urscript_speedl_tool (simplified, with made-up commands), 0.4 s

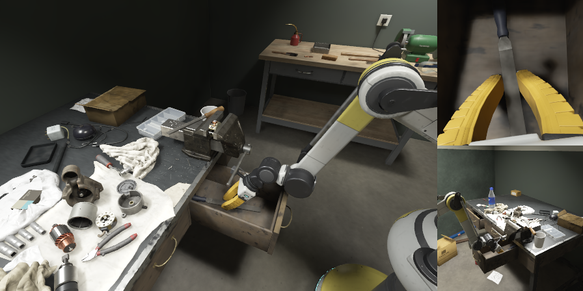R 28 731 537, -55 83 10, 18 0 98, 21. Camera 1390, 0 62 78, 100 0 0

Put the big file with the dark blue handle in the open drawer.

speedl(in_tool([0.000, 0.000, 0.000, 0.00, 0.00, 0.00]), a=5)
rq_move(164)
